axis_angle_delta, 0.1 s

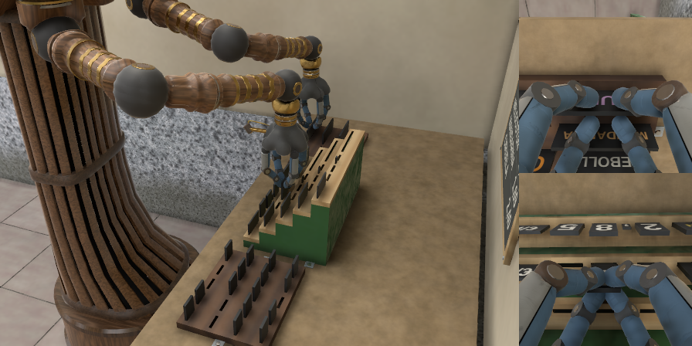R 675 -158 122, 0 -2 -100, 77 63 -1, 7, tips 0 -14 177, 12 -1 177, -1 13 177, -13 1 177. L 650 372 60, 7 -1 -100, -65 76 -5, 28, tips 0 24 179, 24 0 179, 0 -24 179, -24 0 179. Base. Camera 972 -1360 880, -25 82 -51, 96 29 -1

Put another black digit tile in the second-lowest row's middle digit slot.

right position: 0.0 -0.1 -0.6; rotation: -0.74 0.67 0.01 0.5; gripper: 0.0; thumb: -0.1 1.3 -0.8; index: -1.4 1.1 -0.9; middle: 0.7 -1.7 -1.1; ring: 1.6 -1.1 -1.0
left position: 0.0 0.0 0.0; gripper: 2.8; index: 0.1 0.0 0.0; middle: 0.0 0.0 0.0; ring: -0.1 0.0 -0.1
base: 0.0 0.0 0.0
